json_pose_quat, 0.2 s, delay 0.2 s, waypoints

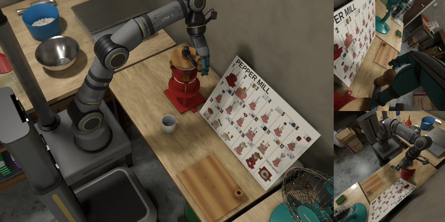R 490 -84 301, 4 8 -100, -30 -95 -8, 79, tips 12 -7 104, 18 85 106, 3 85 105. Base. Camera -64 -731 1183, 31 49 -81, 85 -53 0
{"arm": {"position": [0.490, -0.084, 0.301], "rotation": [0.041, -0.987, 0.155, -0.013], "gripper": 0.079, "thumb": [0.012, -0.007, 0.104], "index": [0.018, 0.085, 0.106], "middle": [0.003, 0.085, 0.105]}, "base": [0.000, 0.000, 0.000]}

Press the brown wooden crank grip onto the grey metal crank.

{"arm": {"position": [0.490, -0.085, 0.304], "rotation": [0.109, -0.982, 0.150, -0.021], "thumb": [0.012, -0.007, 0.105]}, "base": [0.001, 0.000, 0.000]}
